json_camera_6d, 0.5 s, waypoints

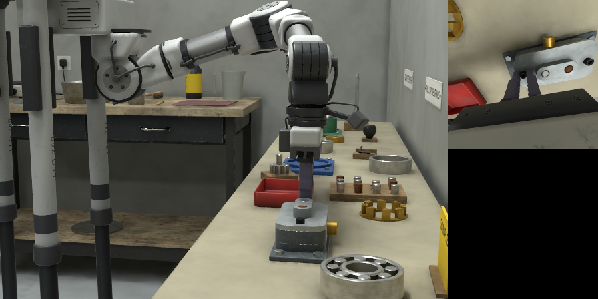R 136 79 1087, 0 99 15, -18 15 -97, 15. Base. Camera 1167, 0 -99 -16
{"arm": {"position": [0.136, 0.079, 1.087], "rotation": [0.983, 0.031, -0.181, -0.184, 0.150, -0.971], "gripper": 0.015}, "base": [0.000, 0.000, 0.000]}

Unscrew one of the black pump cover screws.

{"arm": {"position": [0.132, 0.077, 1.095], "rotation": [0.982, 0.032, -0.184, -0.187, 0.152, -0.971], "gripper": 0.016}, "base": [0.000, 0.000, 0.000]}
